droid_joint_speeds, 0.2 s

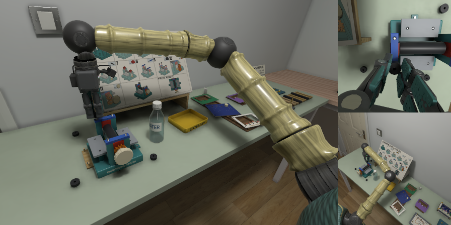R joints 127 39 68 87 -62 -94 -171, 787 -214 161, 0 0 -100, -57 82 0, 21. Torso joints 394. Base. Camera 395 201 458, 25 -83 -49, -95 -31 5

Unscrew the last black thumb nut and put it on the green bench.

[0.11, -0.06, -0.09, -0.07, 0.10, -0.01, 0.55, 0.89, 0.001, 0.000, 0.000, 0.00]
